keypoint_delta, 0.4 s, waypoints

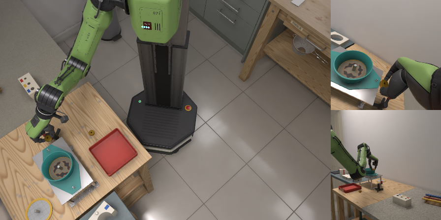R -464 972 350, 0 100 -1, -81 -1 -58, 9, tips 15 30 124, 15 64 126, 7 44 64, -10 42 56. Base. Camera 1166, 0 90 43, 100 1 0

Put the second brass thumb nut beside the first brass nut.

R539539571493499498508499508t501511497i502489496m500501499r500500500 B500500500
